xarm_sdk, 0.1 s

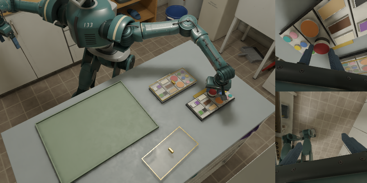R 310 -367 170, 0 0 -100, 0 -100 0, 110. L 7 729 52, -28 -8 -96, 29 -96 0, 43. Base. Camera 812 702 958, -54 -28 -79, -47 88 0
right.set_servo_cartesian([310.3, -366.7, 170.0, 180.0, 0.0, 0.0])
right.set_gripper_position(850)
left.set_servo_cartesian([6.8, 728.7, 51.7, -179.8, 17.1, 16.7])
left.set_gripper_position(329)
base.move(0.0, 0.0, 0.0)

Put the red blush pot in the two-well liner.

right.set_servo_cartesian([310.4, -366.6, 170.0, 180.0, 0.0, 0.0])
left.set_servo_cartesian([6.8, 728.7, 47.7, -179.8, 17.1, 16.7])
left.set_gripper_position(266)
base.move(-0.1, 0.0, 0.0)
